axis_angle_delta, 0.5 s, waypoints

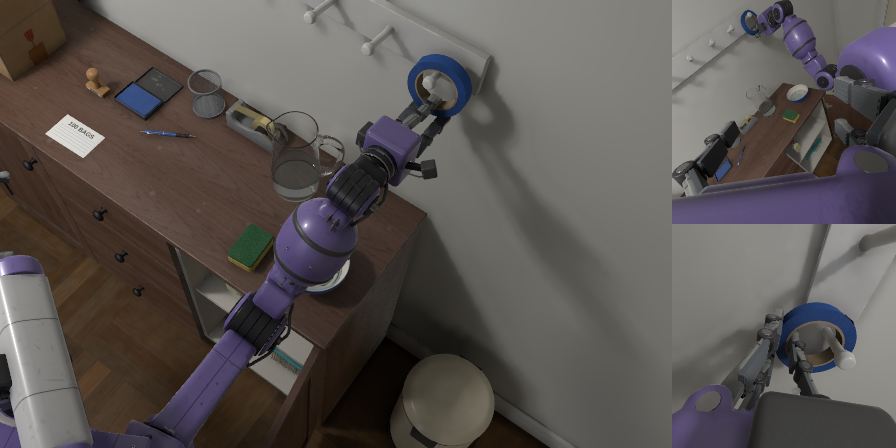R 924 -219 797, 99 0 -13, 13 -1 99, 15. L 330 192 795, 73 -58 -36, -67 -71 -23, 128. Camera 162 -506 1733, 43 26 -86, 58 -81 4

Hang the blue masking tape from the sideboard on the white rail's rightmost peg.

right position: -9.2 -0.1 -0.1; rotation: 0.03 0.60 -0.80 3.6; gripper: 8.9
left position: 0.0 0.0 0.0
